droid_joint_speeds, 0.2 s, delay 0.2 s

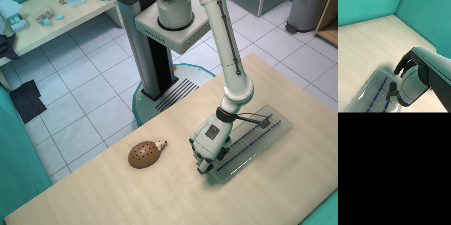R joints 28 41 94 -72 47 102, 604 -413 34, 8 -4 -100, -8 -100 4, 14, tips 24 40 154, 25 89 156, 9 62 105, -14 57 94, -30 55 85. Torso joints 520. Base. Camera 821 -728 954, -44 34 -83, 73 68 -11

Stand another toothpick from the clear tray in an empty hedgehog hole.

[0.02, -0.02, 0.01, 0.17, -0.06, -0.09, 0.96, 0.001, 0.020, 0.000, 0.000, -0.014, 0.001, 0.000, 0.000, 0.000, 0.000, 0.000, 0.000, 0.000, 0.000, 0.000, 0.000, 0.000, 0.000, 0.00]
